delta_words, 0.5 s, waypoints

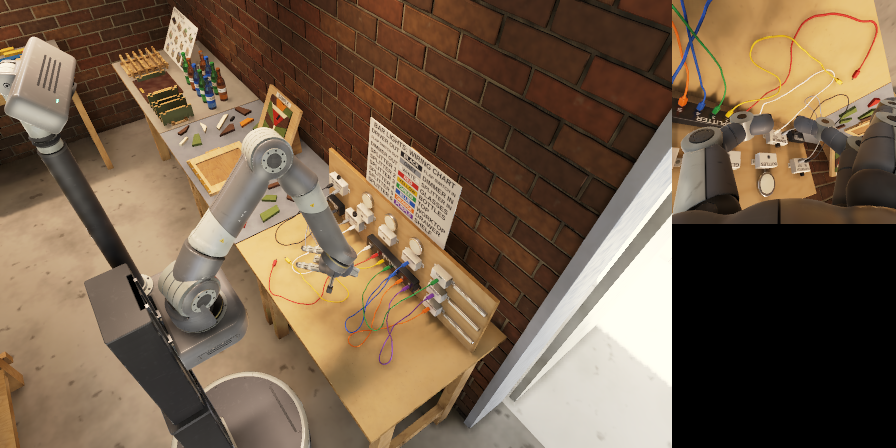R -3 1234 912, -5 87 49, -95 -19 24, 24, tips 0 -25 158, 30 122 160, 0 23 160, -30 123 159. Base. Camera 2280, 0 74 67, 100 0 0

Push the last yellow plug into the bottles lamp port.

R left 126 down 59 away 113 ccw 36 tipright 4 open 1t500500500i500504496m500500500r500502498 B500500500
